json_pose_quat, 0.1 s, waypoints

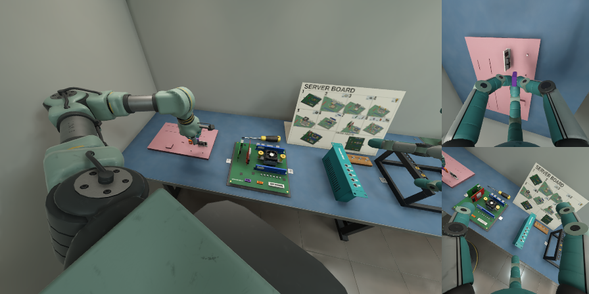R 455 -130 372, 60 54 -60, 60 -79 -11, 142, tips 0 -82 147, 71 41 147, -71 41 147. L 386 433 104, 24 14 -96, -53 -81 -25, 1, tips 0 8 146, 10 -6 146, -5 -3 145. Base. Head 38 48. Camera 86 49 578, 53 41 -75, 61 -79 0
{"right": {"position": [0.455, -0.130, 0.372], "rotation": [0.188, -0.855, -0.262, -0.406], "gripper": 0.142, "thumb": [0.000, -0.082, 0.147], "index": [0.071, 0.041, 0.147], "middle": [-0.071, 0.041, 0.147]}, "left": {"position": [0.386, 0.433, 0.104], "rotation": [0.102, -0.947, 0.290, -0.096], "gripper": 0.001, "thumb": [0.000, 0.008, 0.146], "index": [0.010, -0.006, 0.146], "middle": [-0.005, -0.003, 0.145]}, "base": [0.000, 0.000, 0.000], "head": [0.659, 0.841]}

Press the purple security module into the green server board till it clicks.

{"right": {"rotation": [0.188, -0.855, -0.262, -0.407]}, "left": {"position": [0.390, 0.323, 0.100], "rotation": [0.044, -0.951, 0.290, -0.095], "gripper": 0.021, "thumb": [0.001, -0.014, 0.132], "index": [-0.016, 0.013, 0.124], "middle": [0.018, 0.010, 0.126]}, "head": [0.646, 0.840]}
